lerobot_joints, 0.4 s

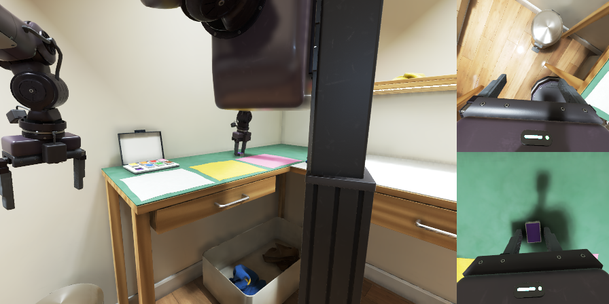R joints 75 93 -100 83 -55 2 102, 374 -615 820, 16 -6 -98, -36 -93 0, 46. L joints 62 67 -72 116 -80 -20 134, 434 279 872, 18 0 -98, 0 -100 0, 110. Torso joints 725. Base. Camera -93 490 1031, 43 -89 -17, -90 -44 0
{"right_j1.pos": 75.0, "right_j2.pos": 92.6, "right_j3.pos": -100.4, "right_j4.pos": 82.7, "right_j5.pos": -55.0, "right_j6.pos": 1.7, "right_j7.pos": 102.4, "right_grip.pos": 42, "left_j1.pos": 62.1, "left_j2.pos": 67.0, "left_j3.pos": -71.9, "left_j4.pos": 115.7, "left_j5.pos": -80.0, "left_j6.pos": -20.3, "left_j7.pos": 134.4, "left_grip.pos": 100, "t1.pos": 724.5, "forward.pos": 0.0, "left.pos": 0.0, "turn_left.pos": 0.0}

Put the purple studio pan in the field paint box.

{"right_j1.pos": 75.0, "right_j2.pos": 92.6, "right_j3.pos": -100.4, "right_j4.pos": 82.6, "right_j5.pos": -55.1, "right_j6.pos": 1.8, "right_j7.pos": 102.4, "right_grip.pos": 29, "left_j1.pos": 62.1, "left_j2.pos": 67.0, "left_j3.pos": -71.9, "left_j4.pos": 115.7, "left_j5.pos": -80.0, "left_j6.pos": -20.3, "left_j7.pos": 134.4, "left_grip.pos": 100, "t1.pos": 724.5, "forward.pos": 0.1, "left.pos": 0.0, "turn_left.pos": 0.0}
